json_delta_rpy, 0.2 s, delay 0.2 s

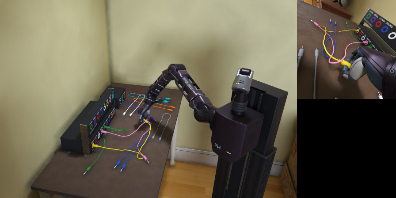R 113 -584 58, 2 21 -98, 100 -9 0, 1, tips 15 31 89, 15 50 91, 6 38 53, -8 36 47, -18 35 43. Base. Camera 1078 572 1054, -57 -67 -48, -76 65 1

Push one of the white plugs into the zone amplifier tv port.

{"arm": {"position": {"x": -1.8, "y": 0.0, "z": -24.4}, "rotation": {"roll": 0.0, "pitch": 0.2, "yaw": 0.9}, "grip": 0.00}}
